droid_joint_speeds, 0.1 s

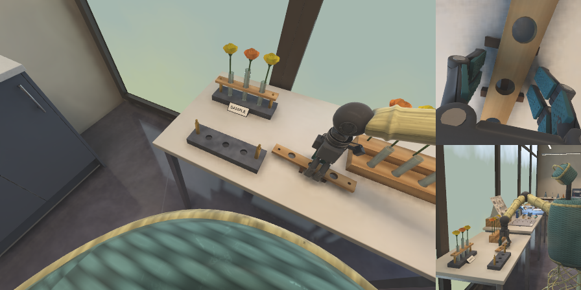R joints 113 44 57 126 94 67 -3, 584 -142 27, 0 0 -100, -98 19 0, 72. Torso joints 519. Camera 119 30 601, 57 25 -79, 41 -91 0

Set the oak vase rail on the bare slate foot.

[-0.01, -0.01, -0.01, -0.01, 0.00, 0.00, 0.04, 0.36, 0.000]
